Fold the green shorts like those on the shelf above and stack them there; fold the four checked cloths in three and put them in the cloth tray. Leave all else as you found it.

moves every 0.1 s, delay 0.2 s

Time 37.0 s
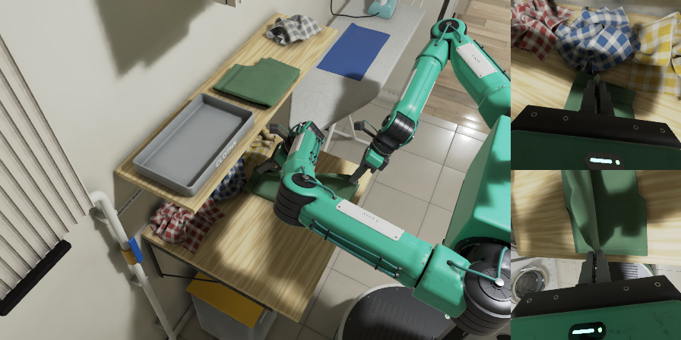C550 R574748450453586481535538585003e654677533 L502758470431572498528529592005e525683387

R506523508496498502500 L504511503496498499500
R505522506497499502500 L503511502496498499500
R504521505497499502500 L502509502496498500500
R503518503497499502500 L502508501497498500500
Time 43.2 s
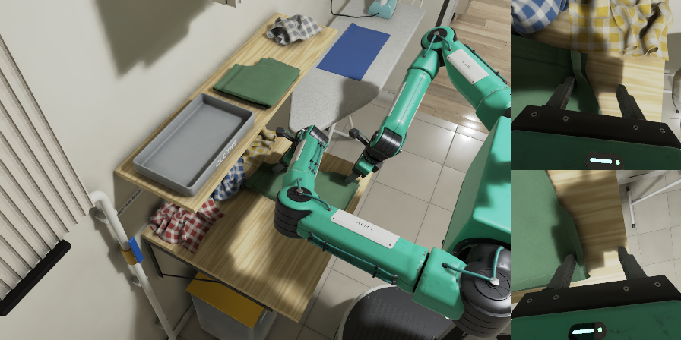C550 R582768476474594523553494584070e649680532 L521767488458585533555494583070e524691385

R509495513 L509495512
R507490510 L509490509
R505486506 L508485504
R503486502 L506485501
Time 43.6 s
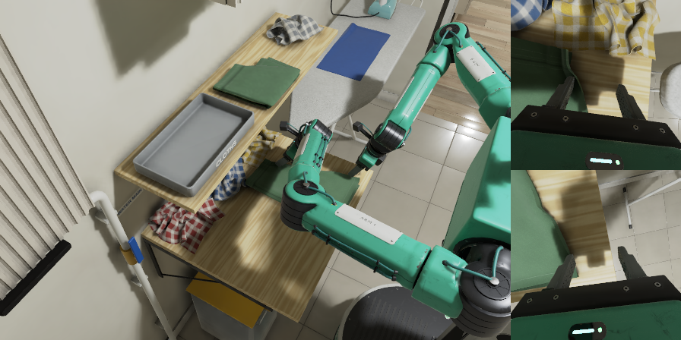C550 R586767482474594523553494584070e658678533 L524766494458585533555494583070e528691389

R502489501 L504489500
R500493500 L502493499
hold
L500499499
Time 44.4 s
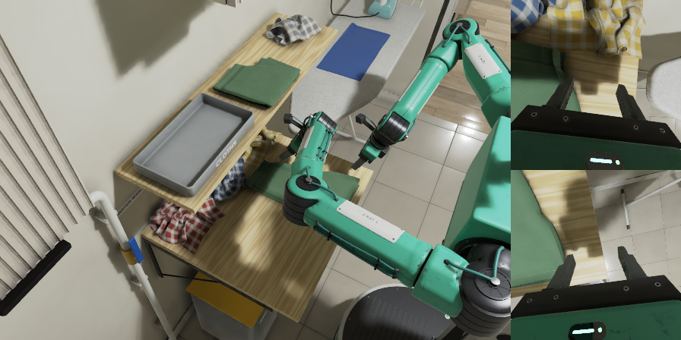C550 R587762484474594524553493584070e661676533 L526761495458585533555494583070e528689390

R499494498495507501500 L497494485498507500500e490492489
R498493498494509501500 L497493481497510499500
R497492498492511501500 L496492476496513499500
R495491498490513501500 L495492473496515499500
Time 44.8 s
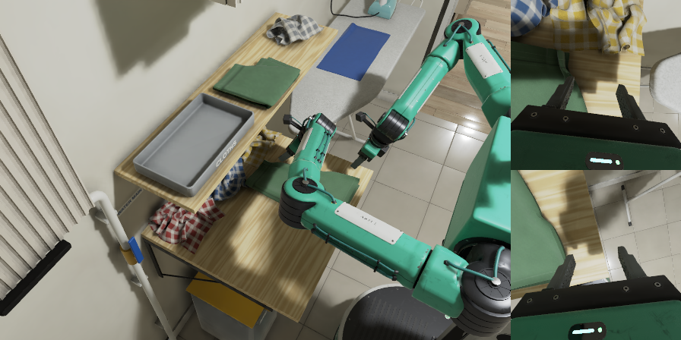C550 R587760484476595520561499579070e663675533 L525759490462586535563496578070e523686384

R494491498489515501500 L496492472495516499500
R494492497490515502500 L497493473495516499500e485488474
R493493497490514502500 L498494474495516499500
R492494497489514502500 L499495476495516499500
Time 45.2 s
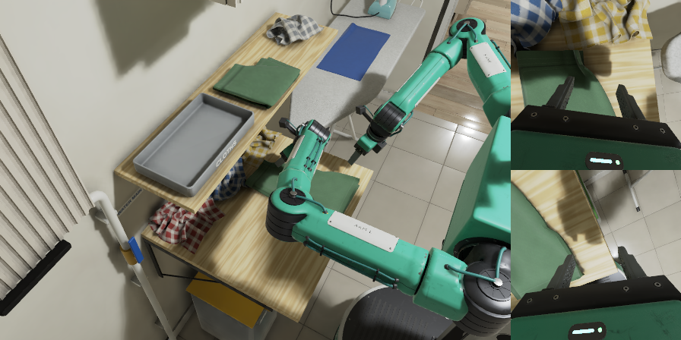C550 R584757483477597511574510566070e666675533 L524757480470588537577500564070e515681373

R492496497489514502500 L500496477495516499500
R491497497490514501500 L501497478495516499500
R490498496491514499500 L502498479496516499500
R489498496491515498500e488499499 L502499479497516499500
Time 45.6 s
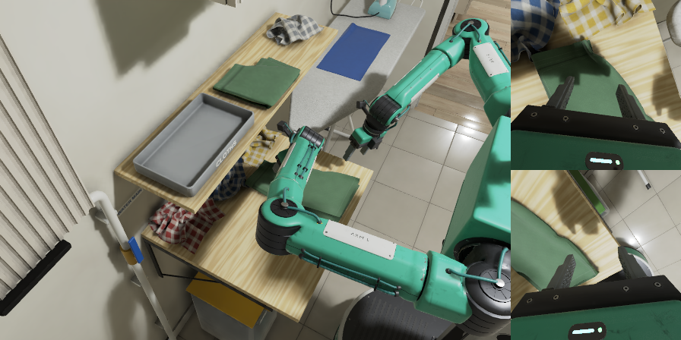C550 R580755482476597500587522544070e668676533 L523755469481591536591503541070e511679363

R487499496492515497500e486499500 L503500480498516499500
R485500496492515497500e483500499 L504500480498516499500e494498484
R484500494492516497500 L505500481498516499500
R484500494492516497500 L504500481498515499500
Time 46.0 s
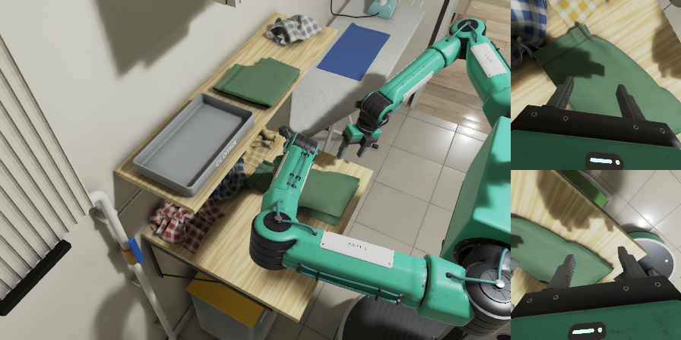C550 R575755481479598493595522521070e662676533 L524755461491593536598503518070e508678355

R482501493492515497500 L506502482498515499500
R481501493492515497500 L505501482498516499500
R480501493492515497500 L507501483498516499500
R481501493492515497500 L507501484498516499500
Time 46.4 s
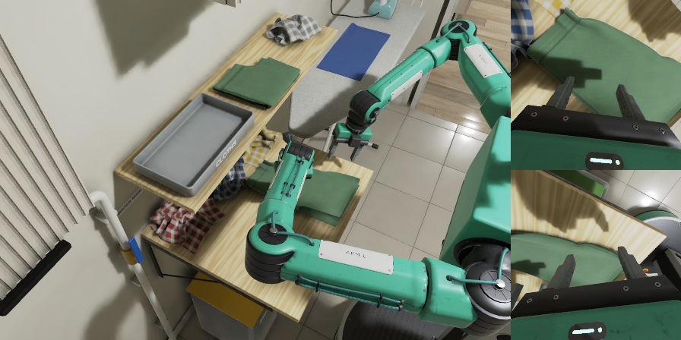C550 R567756479481597486598518496070e655677533 L526756454500594535600502495070e506678348

R481502492492515497500 L508502485498516499500e498501492
R481502492492516497500 L508503486499516499500
R482504492493516497500 L508504488499516500500
R483506492493515496500e481503496 L508506489499515500500
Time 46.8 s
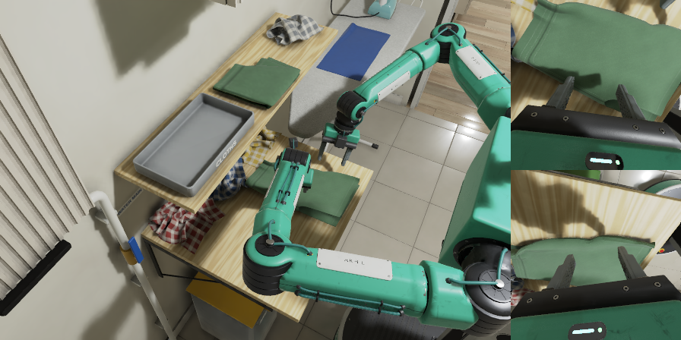C550 R558757476482596478595512472070e648680532 L529757448509594532596500472070e505679344

R485510493495513496500 L508510491499513500500
R488512493497511496500 L507513493499511500500
R492512494498508496500 L505512495500508500500
R494508496498506497500 L504509497500506500500
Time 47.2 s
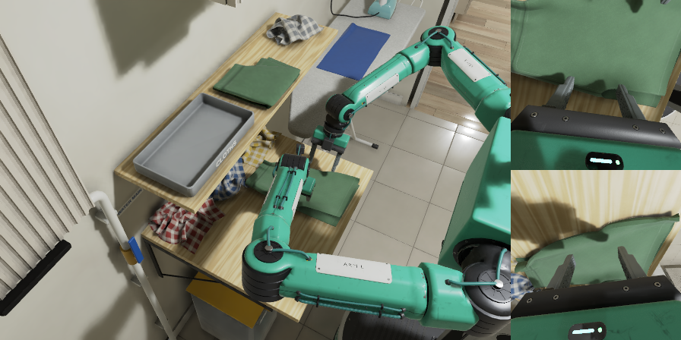C550 R552760474483595475589504455070e640681530 L532761445514595528589500455070e505682342

R497504497
hold
L501499498
hold
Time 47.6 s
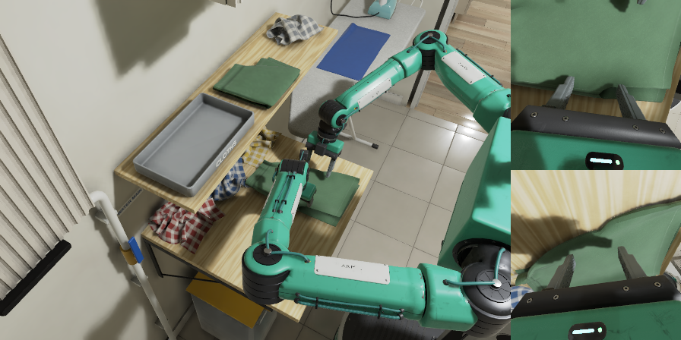C550 R550764472485595473586499448070e637683529 L533764444516595527586500449070e505684343

hold
hold
L500499500
L501499501
hold
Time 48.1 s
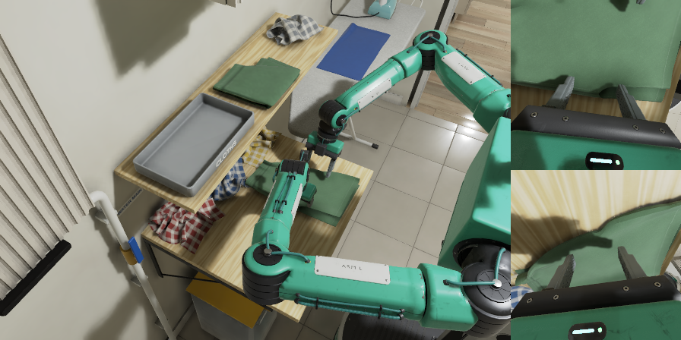C550 R550764472485595473586500448070e637683529 L533764444516595527586500449070e505684342

hold
hold
R501501499 L501501499
R501503499 L501503500
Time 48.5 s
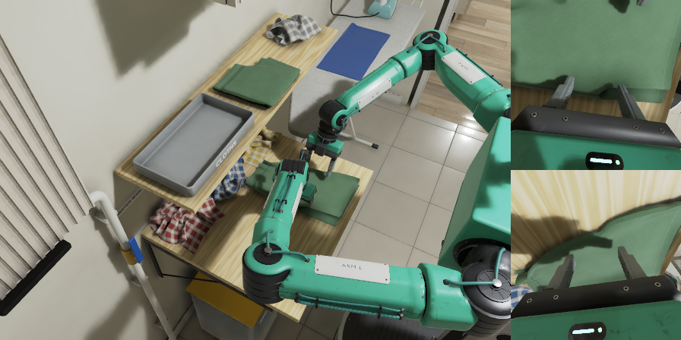C550 R550764472484595473586500449070e637683529 L533764444516595527586500449070e505684343

R502506500 L501506501
R502507500 L502507501500501500500
R501506500500501501500 L502507501
R501504500 L502504500e501502504
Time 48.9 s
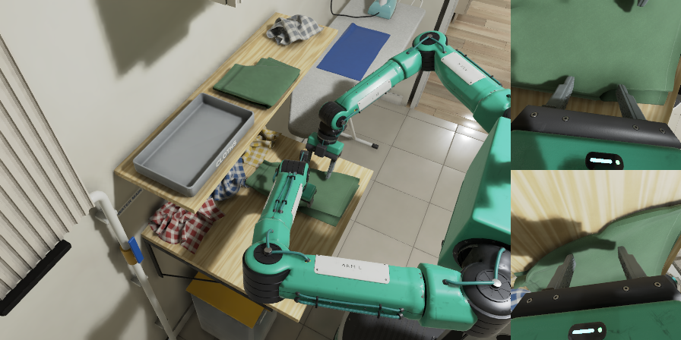C550 R551767473484595474586500448070e638684529 L534767445516595527586500448070e505686344

L501502500e501499505
Le501500504
hold
hold
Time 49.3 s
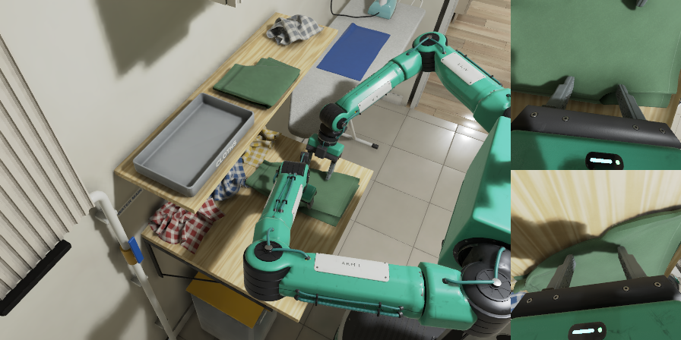C550 R551768473484595474585500448070e638684529 L534768445516595527585500448070e505685345

hold
R500500499 L501500499
R500501498 L501501499
R500502498 L501501499
R500503498 L501501500
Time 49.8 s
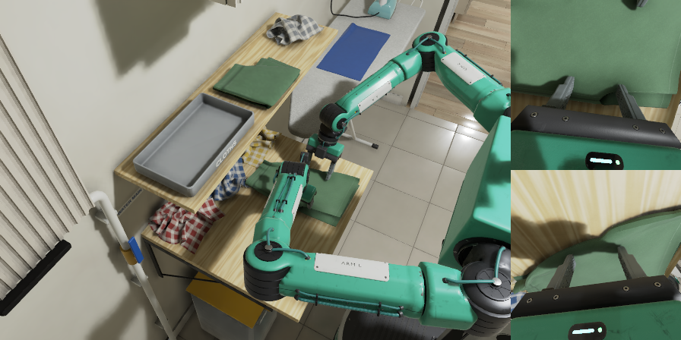C550 R551768473484595474585500448070e638684529 L534768445516595527585500448070e505686345

R500503498 L501501500
R500502498 L501502500
R500502498 L501502500
R500503498 L501502500
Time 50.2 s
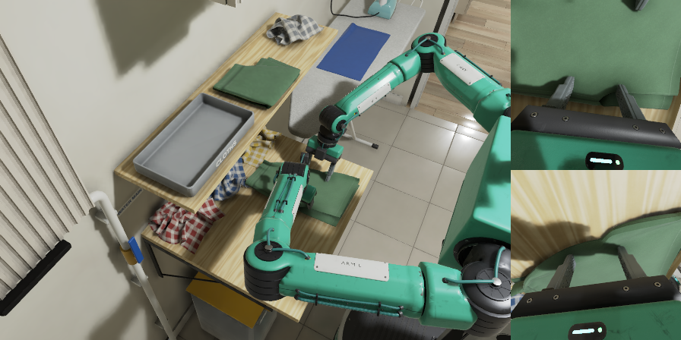C550 R550769472484595474585500448070e637685529 L534769446516595527585500448070e506686345

L501502499
L501502499
hold
hold
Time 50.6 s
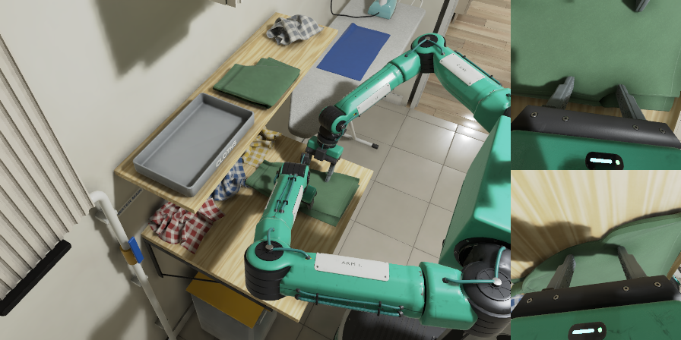C550 R550770472484595473585500448070e637685529 L534770446516595527585501448070e506687346

R500502498500500500490 L501501499500500500490
R500502498500500500490 L501502499499500500490
R500502499501500501490 L501502499499500499490
R500502499501500501490 L501502499500500499490
R500503499500500500490 L501502499500500499490
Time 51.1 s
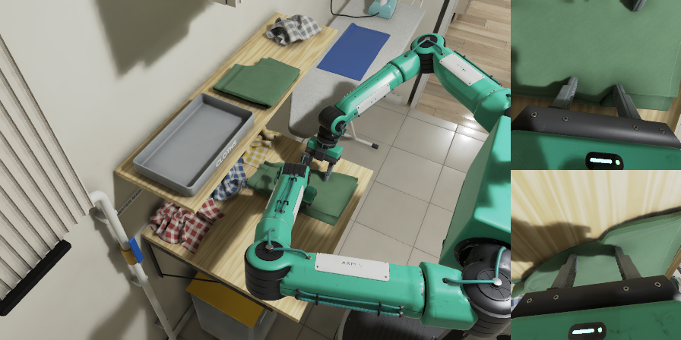C550 R550770472484595474585500448051e637685529 L534770446515595527585501448060e506687346

R500503499500500500490 L501502499500500500490
R500502499500500500490 L501503499499500500490
R500502500500500501490 L502502499499500499490
R500503499501500501490 L502502499500500499490
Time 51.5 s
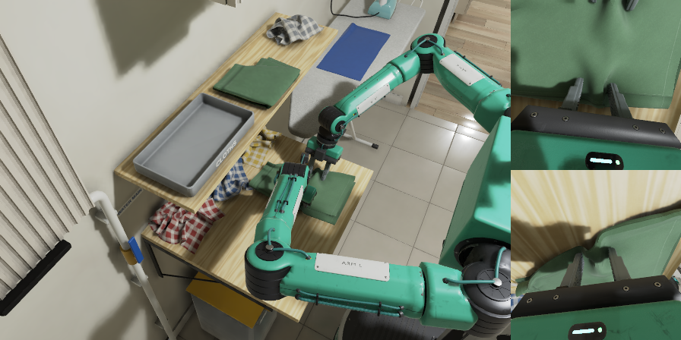C550 R550770472484595473585500448041e636686529 L534770446515595527585501448041e506687346

R501503499501500500490 L502503498500500499490
L501503498499500499490
L501503498499500499490
R500502500500500500490 L501503498500500500490
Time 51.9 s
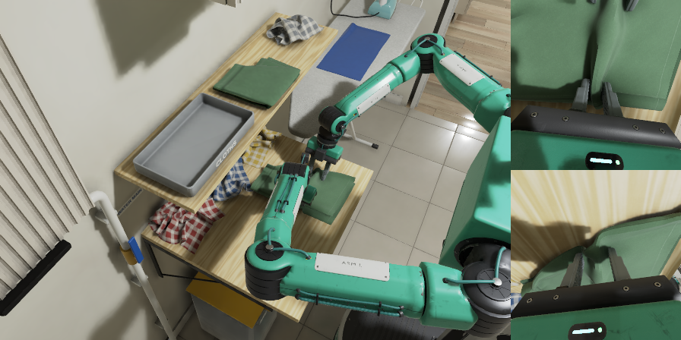C550 R550770472484595474585500448040e636686529 L534770446516595527585501448021e506687346

R500503499500500500490 L501503498500500500494
R500503499500500501490 L501503498499500499494
R501502499501500501490 L501503499499500499495
R501503499501500500490
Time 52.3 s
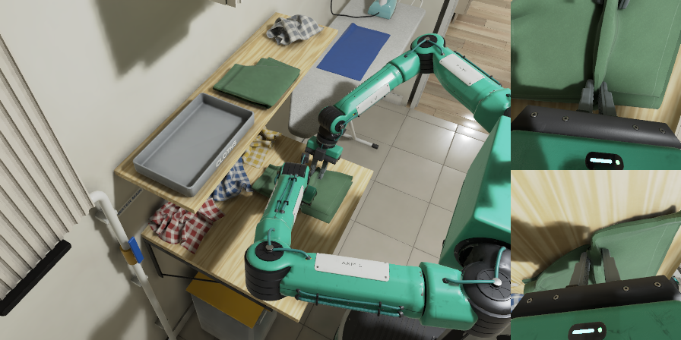C550 R550770472484595473585500448022e637686529 L534770446515595527585501448009e506687346

R500503499500500500491
R501503499500500500493
R501503499500500500494 L501502499
R501503499500500500495
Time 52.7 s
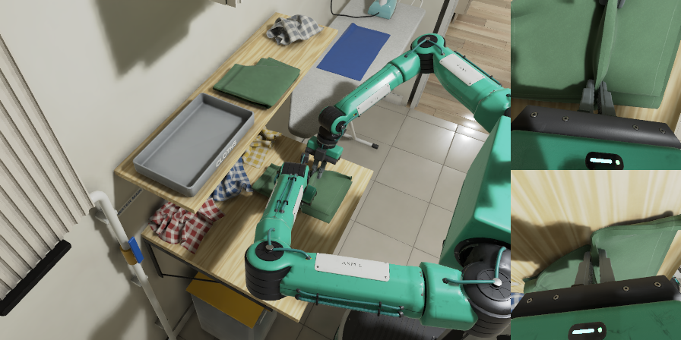C550 R550770472483595474585501448009e637686529 L534770446516595527585500448007e506687346

L501503499
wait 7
L501502499
hold
L501503499
hold
hold
R501499499500500499500 L501499499
R501495499 L501494499
R501489499 L501488499
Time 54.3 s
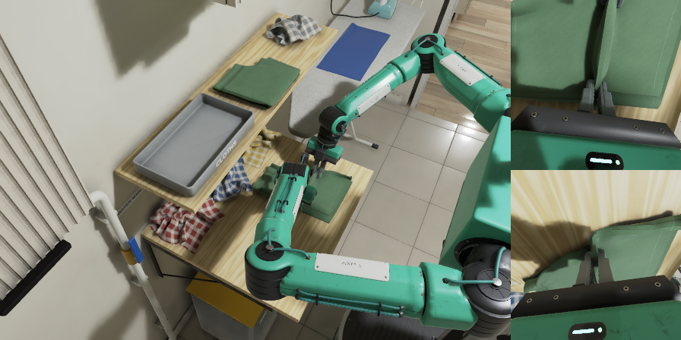C550 R550770472483595474586501448009e637685529 L534770446516595527585500448007e506687346

R502482500 L502482498
R502476500 L503476498
R502472500 L503472499500499500500
R502468500501500501500 L502468500501499501500
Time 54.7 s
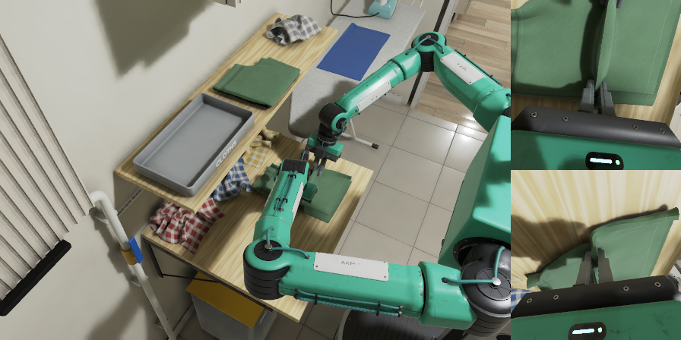C550 R550763472484595474586500448008e638683529 L535763446516595526585500448007e505684345

R502464501502500502500 L502464501502500503500
R503462501503500504500 L503462501502500505500e500476499
R503462502504500506500 L503462502503500506500e501473500
R504462503504500507500e514483502 L504462503504500507500e501474499
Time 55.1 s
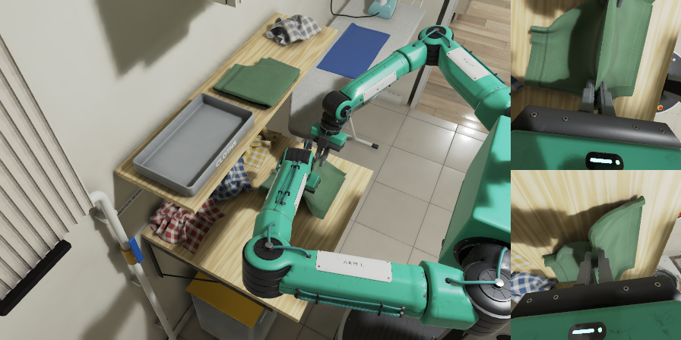C550 R551751473482595476585503448008e642677530 L535751447513595528586504449007e505675344

R503462503504500508500e514483502 L503462504505500507500e502477499
R503463503504500508500e514485502 L503462504505500507500e503477499
R503463503505500507500 L503463503504500508500
R503462503505500508500 L504462504505500508500
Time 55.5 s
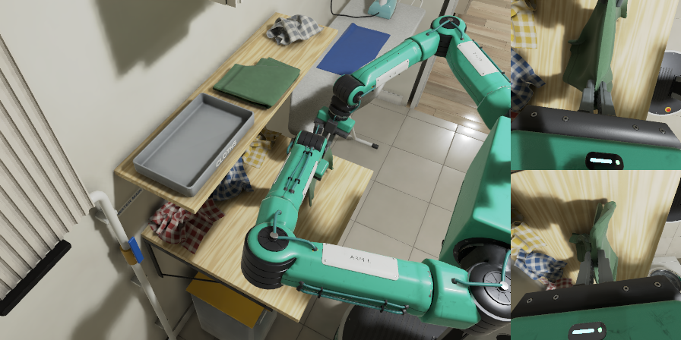C550 R552733475470594482584517449008e649670531 L537733449502594535585517449007e506664343

R503462503505500509500 L504462504506500509500
R503462504506500510500 L503462504506500510500
R502461505507500511500 L502461505507500512500e507474501
R501461505507500512500 L502461506507500512500e508474502
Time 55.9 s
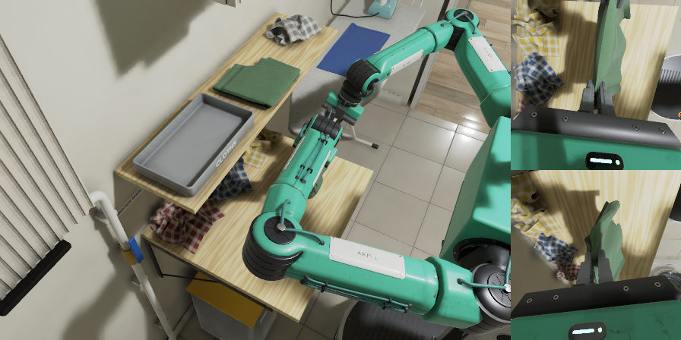C550 R553719477460591488582529450008e656665532 L538719450492591541582529451007e508654343

R501461506507500512500 L501461506507500512500e508476502
R500461506507500512500 L500461506507500512500e508478502
R500461507507500512500 L500461507508500512500e508479501
R499462507508500512500 L499461507508500512500e509480502
